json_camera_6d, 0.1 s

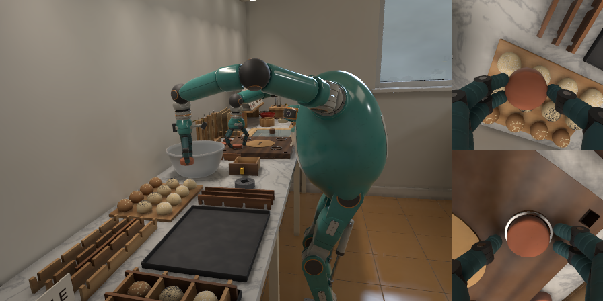R 60 -35 1769, 4 95 32, -95 14 -28, 60, tips 0 -39 145, 12 38 146, -12 38 147. L -143 27 1212, 6 97 25, 9 25 -97, 43, tips 0 30 145, 12 -29 146, -12 -31 146. Base. Camera 1327, -6 -96 -26
{"right": {"position": [0.060, -0.035, 1.769], "rotation": [0.305, 0.292, -0.907, -0.951, 0.137, -0.276], "gripper": 0.060, "thumb": [0.000, -0.039, 0.145], "index": [0.012, 0.038, 0.146], "middle": [-0.012, 0.038, 0.147]}, "left": {"position": [-0.143, 0.027, 1.212], "rotation": [0.994, -0.082, 0.069, 0.087, 0.246, -0.965], "gripper": 0.043, "thumb": [0.000, 0.030, 0.145], "index": [0.012, -0.029, 0.146], "middle": [-0.012, -0.031, 0.146]}, "base": [0.000, 0.000, 0.000]}

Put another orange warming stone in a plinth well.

{"right": {"position": [0.059, -0.056, 1.768], "rotation": [0.321, 0.286, -0.903, -0.946, 0.138, -0.293], "gripper": 0.063, "thumb": [0.000, -0.043, 0.145], "index": [0.012, 0.042, 0.146], "middle": [-0.012, 0.042, 0.147]}, "left": {"position": [-0.143, 0.027, 1.212], "rotation": [0.994, -0.082, 0.069, 0.087, 0.246, -0.965], "gripper": 0.028, "thumb": [0.000, 0.016, 0.142], "index": [0.012, -0.018, 0.143], "middle": [-0.012, -0.018, 0.143]}, "base": [0.000, 0.000, 0.000]}
